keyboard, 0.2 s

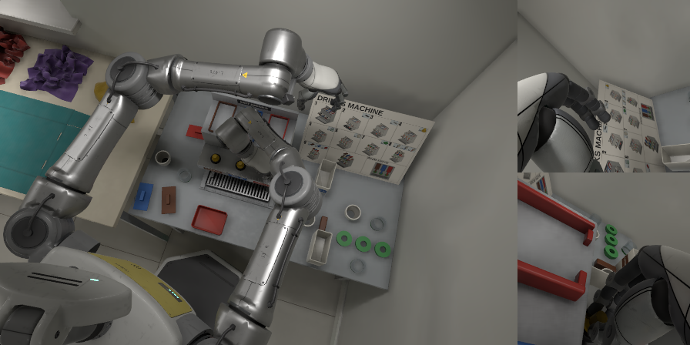R 22 1096 390, 4 100 -2, 85 -4 -52, 5, tips 16 37 134, 26 60 136, 7 57 134, -11 46 60. L 154 753 447, 1 100 0, -99 1 -11, 67, tips 12 -9 134, 26 -92 136, 7 -93 135, -11 -44 71. Base. Camera 1271, 0 94 33, 100 0 0

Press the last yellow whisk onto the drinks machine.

R> r8 x5 L> w1 x1
